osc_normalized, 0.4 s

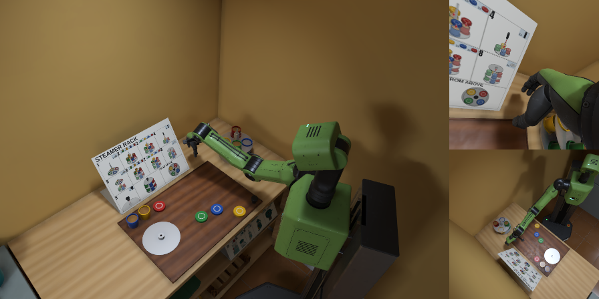R 629 -453 149, -1 0 -100, 66 -75 0, 62, tips 15 8 125, 24 85 125, 6 85 126, -10 40 66. Base. Camera 151 613 1259, 20 -70 -69, -95 -32 4

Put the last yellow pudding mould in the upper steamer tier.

[0.248, 0.503, -0.094, -0.001, -0.006, 0.425, -0.29, 0.000, 0.000, 0.000, 0.000, 0.000, 0.000, 0.000, 0.000, 0.000, 0.000, 0.000, 0.000, 0.000, 0.000, 0.000]
